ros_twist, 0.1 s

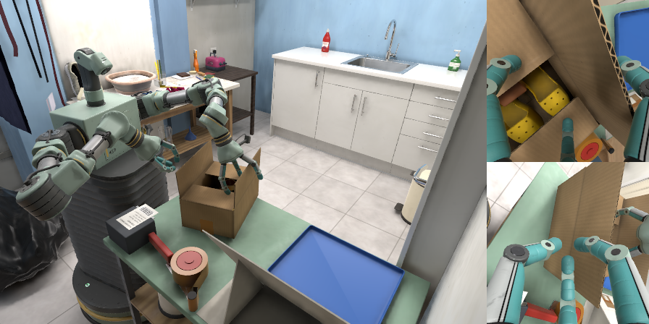R 401 -62 985, 39 54 -74, 92 -20 34, 19, tips 0 -18 147, 15 9 147, -15 9 146. L 635 17 934, 44 3 -90, 90 7 44, 124, tips 0 69 147, 61 -35 146, -60 -35 146. Base. Camera 1006 -832 1544, -34 79 -50, 91 41 1

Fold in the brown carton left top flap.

right_twist: {linear: {x: 0.051, y: 0.001, z: -0.001}, angular: {x: 0.00, y: 0.00, z: 0.00}}
right_gripper: {position: 0.020}
right_thumb: {thumb_x: 0.000, thumb_y: 0.000, thumb_z: 0.000}
right_index: {index_x: 0.000, index_y: 0.000, index_z: 0.000}
right_middle: {middle_x: 0.000, middle_y: 0.000, middle_z: 0.000}
left_twist: {linear: {x: 0.000, y: 0.000, z: 0.000}, angular: {x: 0.00, y: 0.00, z: 0.00}}
left_gripper: {position: 0.125}
left_thumb: {thumb_x: 0.000, thumb_y: 0.000, thumb_z: 0.000}
left_index: {index_x: -0.012, index_y: 0.000, index_z: -0.001}
left_middle: {middle_x: 0.000, middle_y: 0.000, middle_z: 0.000}
cmd_vel: {linear: {x: 0.000, y: 0.000}, angular: {z: 0.00}}
